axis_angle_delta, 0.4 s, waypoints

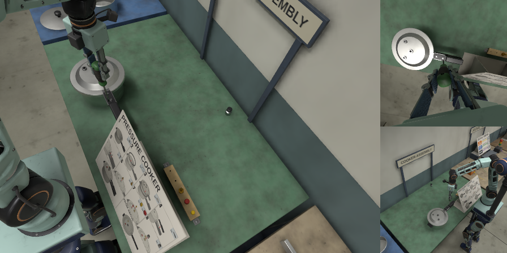R 310 309 1170, -1 0 -100, 47 -88 0, 30. Base. Camera 246 -271 1767, 32 39 -86, 86 -49 10

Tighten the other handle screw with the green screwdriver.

position: 0.0 0.2 0.0; rotation: 0.01 0.00 1.00 53.0; gripper: 2.1
base: 0.0 0.0 0.0
